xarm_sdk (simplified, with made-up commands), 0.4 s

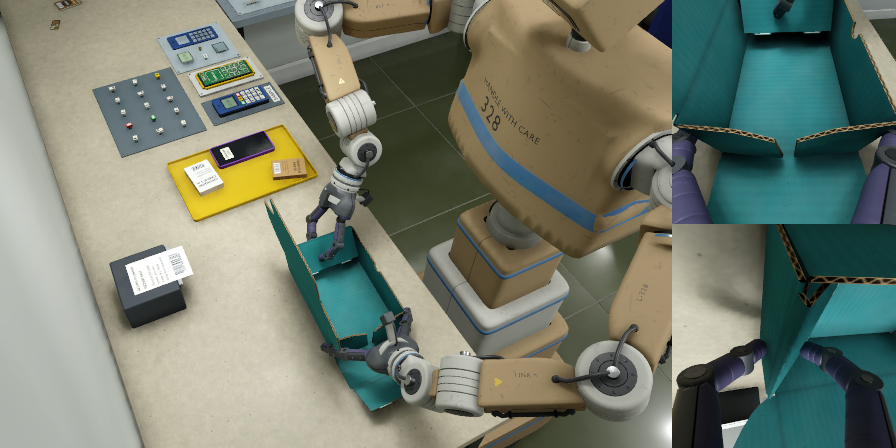R 438 -105 52, 51 24 -82, -12 97 22, 28, tips 0 -23 145, 0 22 146. L 434 97 41, 0 -82 -57, -100 -1 0, 126, tips 0 90 138, 0 -83 142. Base. Camera 747 568 1053, -29 -56 -78, -90 44 2
right.set_servo_cartesian([437.7, -104.5, 51.7, 165.4, 31.7, 179.1])
right.set_gripper_position(192)
right.move_thumb(0.0, -23.1, 145.3)
right.move_index(0.0, 21.9, 145.5)
left.set_servo_cartesian([433.9, 97.2, 41.1, 179.8, -55.2, -89.5])
left.set_gripper_position(850)
left.move_thumb(0.0, 90.0, 137.9)
left.move_index(0.0, -82.8, 141.7)
base.move(0.0, 0.0, 0.0)

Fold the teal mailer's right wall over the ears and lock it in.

right.set_servo_cartesian([442.7, -101.2, 48.2, 175.8, 37.0, 179.0])
right.set_gripper_position(210)
right.move_thumb(0.0, -23.6, 145.5)
right.move_index(0.0, 23.9, 147.0)
left.set_servo_cartesian([433.9, 96.3, 40.1, 180.0, -55.2, -89.6])
left.set_gripper_position(849)
left.move_thumb(0.0, 87.9, 139.3)
left.move_index(0.0, -78.5, 143.9)
base.move(0.0, -0.1, 0.0)
